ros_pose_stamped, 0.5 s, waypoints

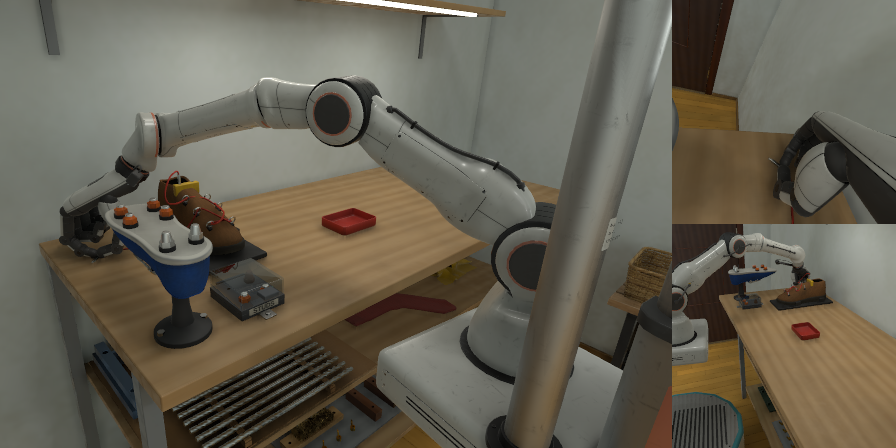R 731 488 -1, 1 1 -100, 48 88 1, 0, tips 24 57 155, 27 75 157, 9 61 105, -14 57 94, -30 56 84. Base. Camera -253 597 445, 75 -55 -37, -58 -82 4
pose: {position: {x: 0.7311, y: 0.4877, z: -0.0010}, orientation: {x: 0.249, y: 0.968, z: 0.004, w: 0.004}}
gripper: {position: 0.0000}
thumb: {thumb_x: 0.0241, thumb_y: 0.0573, thumb_z: 0.1554}
index: {index_x: 0.0267, index_y: 0.0753, index_z: 0.1573}
middle: {middle_x: 0.0088, middle_y: 0.0614, middle_z: 0.1048}
ring: {ring_x: -0.0137, ring_y: 0.0567, ring_z: 0.0940}
little: {little_x: -0.0305, little_y: 0.0555, little_z: 0.0842}
base: {forward: 0.0000, left: 0.0000, turn_left: 0.000}

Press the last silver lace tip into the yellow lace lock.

pose: {position: {x: 0.7304, y: 0.4877, z: 0.0213}, orientation: {x: 0.249, y: 0.968, z: 0.004, w: 0.004}}
thumb: {thumb_x: 0.0250, thumb_y: 0.0611, thumb_z: 0.1534}
index: {index_x: 0.0276, index_y: 0.0712, index_z: 0.1553}
middle: {middle_x: 0.0089, middle_y: 0.0615, middle_z: 0.0982}
ring: {ring_x: -0.0137, ring_y: 0.0568, ring_z: 0.0884}
little: {little_x: -0.0293, little_y: 0.0568, little_z: 0.0790}
